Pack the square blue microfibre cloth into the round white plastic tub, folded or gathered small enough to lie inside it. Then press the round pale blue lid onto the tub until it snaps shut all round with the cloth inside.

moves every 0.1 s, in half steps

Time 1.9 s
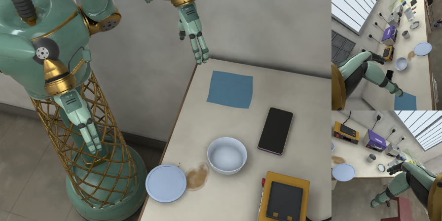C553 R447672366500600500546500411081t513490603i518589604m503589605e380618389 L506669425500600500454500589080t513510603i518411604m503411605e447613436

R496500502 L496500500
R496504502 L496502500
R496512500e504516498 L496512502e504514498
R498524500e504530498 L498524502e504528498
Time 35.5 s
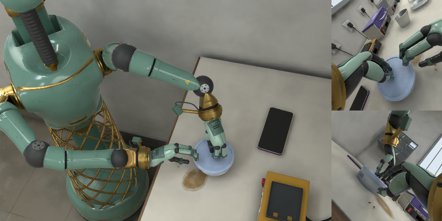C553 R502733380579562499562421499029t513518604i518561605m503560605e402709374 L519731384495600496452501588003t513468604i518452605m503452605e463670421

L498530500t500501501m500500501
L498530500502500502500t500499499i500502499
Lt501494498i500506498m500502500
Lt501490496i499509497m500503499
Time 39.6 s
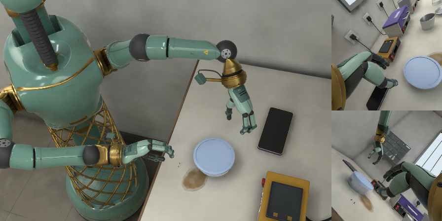C553 R486720376579562499562421499030t513518604i518561605m503560605e386693366 L534710393489599492439500580043t513489605i517433606m503432606e474669429

hold
hold
hold
hold
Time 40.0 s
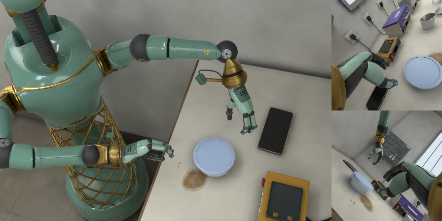C553 R486720376579562499562421499030t513518604i518561605m503560605e386693366 L535711393489599492439500580043t513489605i517433606m503432606e474669429

R496500500
R496500498
hold
hold
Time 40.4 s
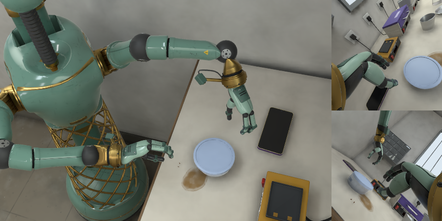C553 R486720376579562499562421499030t513518604i518561605m503560605e386693366 L535710393489599492439500580043t513489605i517433606m503432606e474669429

hold
hold
hold
hold
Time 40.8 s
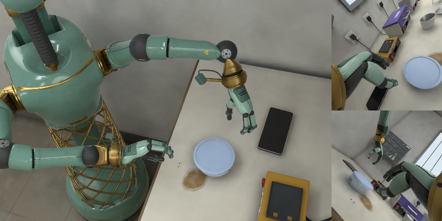C553 R486720376579562499562421499030t513518604i518561605m503560605e386693366 L535710393489599492439500580043t513489605i517433606m503432606e474669429

hold
hold
hold
hold
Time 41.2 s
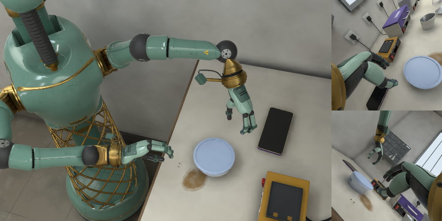C553 R486720376579562499562421499030t513518604i518561605m503560605e386693366 L535710393489599492439500580043t513489605i517433606m503432606e474669429

done
